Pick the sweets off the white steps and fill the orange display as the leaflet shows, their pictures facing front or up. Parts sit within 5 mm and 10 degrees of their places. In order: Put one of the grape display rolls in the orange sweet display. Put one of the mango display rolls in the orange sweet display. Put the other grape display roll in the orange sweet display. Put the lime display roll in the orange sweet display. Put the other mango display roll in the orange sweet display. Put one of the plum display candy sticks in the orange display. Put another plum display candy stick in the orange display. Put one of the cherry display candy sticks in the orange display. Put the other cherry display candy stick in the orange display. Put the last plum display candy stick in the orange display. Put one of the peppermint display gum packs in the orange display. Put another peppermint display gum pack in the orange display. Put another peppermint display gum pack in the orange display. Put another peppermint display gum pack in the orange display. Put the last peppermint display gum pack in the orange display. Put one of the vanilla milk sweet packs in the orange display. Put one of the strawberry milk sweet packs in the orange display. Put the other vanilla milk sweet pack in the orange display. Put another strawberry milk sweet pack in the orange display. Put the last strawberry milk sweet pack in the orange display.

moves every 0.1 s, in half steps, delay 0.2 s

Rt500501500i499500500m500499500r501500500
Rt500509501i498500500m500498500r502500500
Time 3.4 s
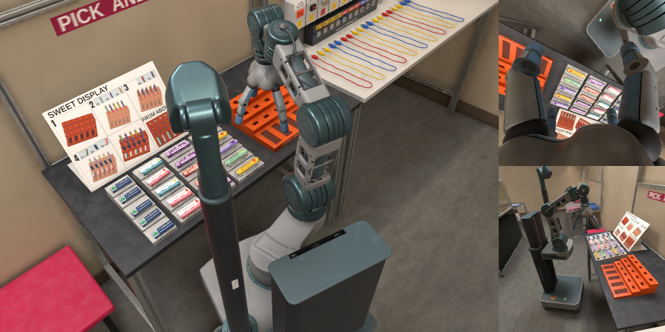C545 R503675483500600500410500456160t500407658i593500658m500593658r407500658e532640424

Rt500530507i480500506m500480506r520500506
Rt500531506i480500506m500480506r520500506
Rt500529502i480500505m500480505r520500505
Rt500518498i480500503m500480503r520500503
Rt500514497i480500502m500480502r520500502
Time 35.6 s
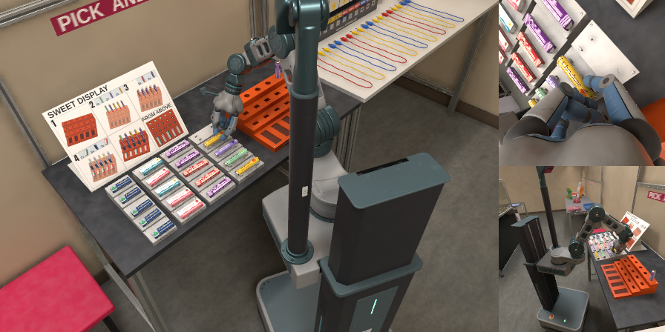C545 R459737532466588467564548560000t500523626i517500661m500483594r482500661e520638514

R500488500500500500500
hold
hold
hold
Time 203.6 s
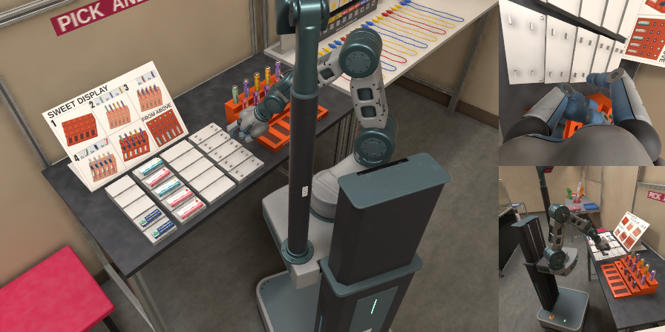C545 R477731518452582530492462592000t500523627i524500657m500482594r476500658e562632479

R428498426468522500500
R429498424468522500500
R429498424467520502500
R429500424467520502500
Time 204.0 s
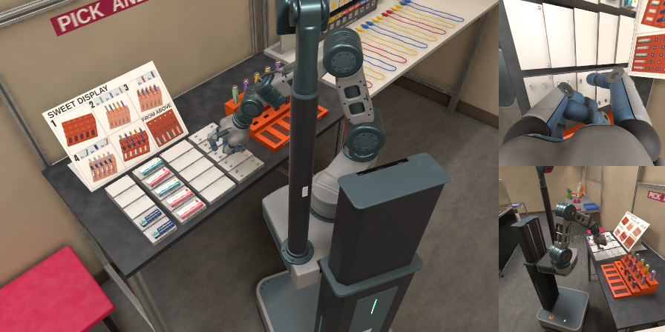C545 R462731502456588518508484598000t500523627i524500657m500482594r476500658e551632482

R429498424470520501500
R429500424470522501500
R429500424467522502500
R429500424467522502500
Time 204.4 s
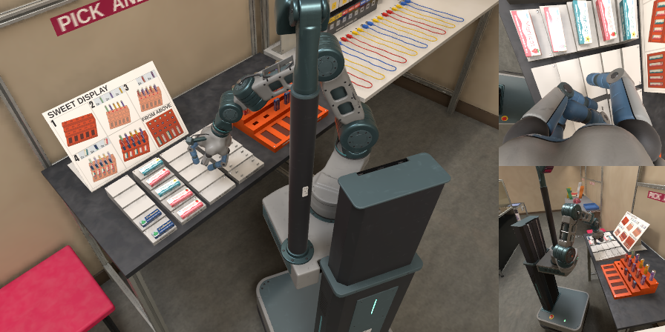C545 R447731485457590504523506597000t500523627i524500657m500482594r476500658e539635482

R428498426467520502500
R429498424467520502500
R431498425467522502500
R431500425469522503500e444532490
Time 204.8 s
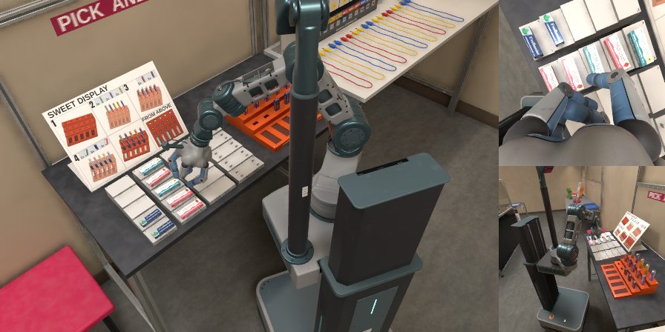C545 R432731469457590490537528588000t500523627i524500657m500482594r476500658e526639482

R430502427469520503500
R437504432471518502500
R447508444473516502500
R468518466482512502500
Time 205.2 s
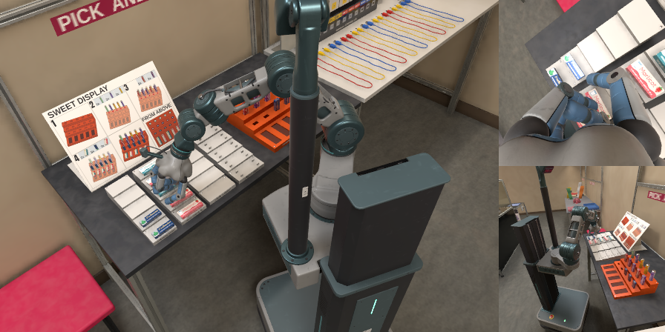C545 R418731453454586477550546573000t500523627i524500657m500482594r476500658e514645481

R486524486490506503500
R496520499
R499512502
hold
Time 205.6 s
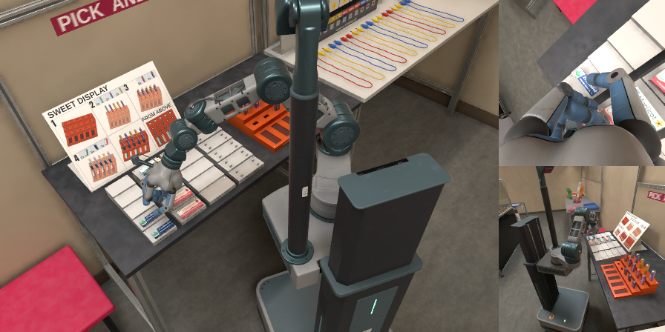C545 R412735447452583471555554564000t500523627i524500657m500482594r476500658e507649479

hold
hold
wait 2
R499520504
R495538507
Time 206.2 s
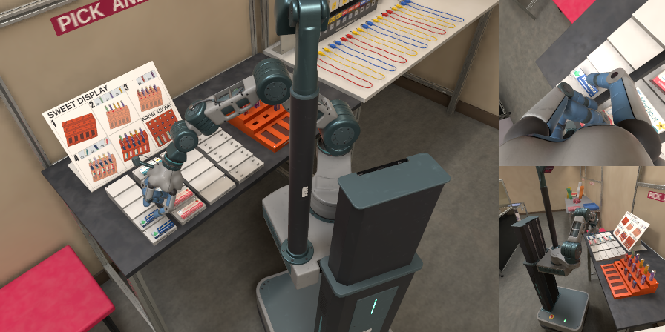C545 R412735447451582471554554564000t500523627i524500657m500482594r476500658e506650479

R496546505
R499538502
R502522501500500500500
hold
